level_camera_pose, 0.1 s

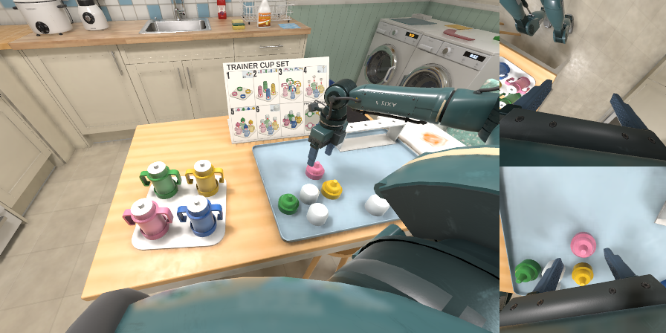R 226 439 482, 0 100 -1, 80 1 61, 77. L -429 153 -73, 0 100 0, -85 0 -53, 110. Base. Head -32 45. Camera 525, 0 71 71, 100 0 0
R556610371500600499580501561077 L393538232500600500415500447110 B500500500 E500500

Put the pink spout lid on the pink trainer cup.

R556611371
